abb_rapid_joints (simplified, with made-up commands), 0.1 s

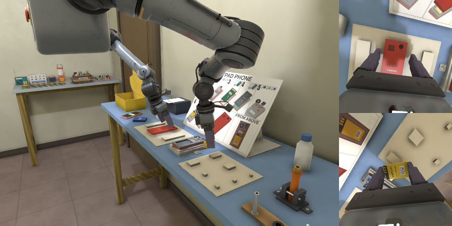R joints 64 23 -96 87 -75 -32 14, 454 -117 1003, 14 -11 -98, -65 -76 -1, 64. L joints 65 49 -112 104 -30 -42 -54, 453 239 976, 42 -1 -91, -1 -100 1, 79. Torso joints 671. Base. Camera -99 -756 1382, 47 83 -30, 86 -50 -2
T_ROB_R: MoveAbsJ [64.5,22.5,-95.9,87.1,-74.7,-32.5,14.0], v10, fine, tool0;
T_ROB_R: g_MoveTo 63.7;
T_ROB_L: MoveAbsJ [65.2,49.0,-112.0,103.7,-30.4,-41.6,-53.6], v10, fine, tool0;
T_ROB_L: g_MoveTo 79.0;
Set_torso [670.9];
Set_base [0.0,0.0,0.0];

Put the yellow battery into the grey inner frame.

T_ROB_R: MoveAbsJ [66.2,18.1,-98.6,85.4,-76.6,-30.3,27.3], v200, fine, tool0;
T_ROB_R: g_MoveTo 58.2;
Set_base [0.1,0.0,0.0];
